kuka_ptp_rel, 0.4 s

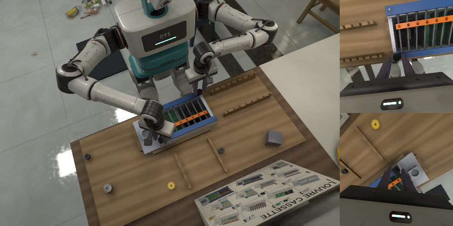R joints 119 33 -118 89 -65 81 93, 504 -187 108, 0 0 -100, -72 -70 0, 36. L joints 94 27 -79 115 99 -100 -91, 357 71 107, 0 0 -100, 0 -100 0, 36. Torso joints 299. Base. Camera 842 -220 1006, -43 12 -89, 39 92 -7

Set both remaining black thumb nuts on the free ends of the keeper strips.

R: PTP_REL {A1 1.74, A2 -0.46, A3 1.08, A4 -1.53, A5 1.56, A6 2.68, A7 -0.72}
L: PTP_REL {A1 4.63, A2 -0.08, A3 -0.72, A4 -1.55, A5 4.15, A6 0.23, A7 -0.76}
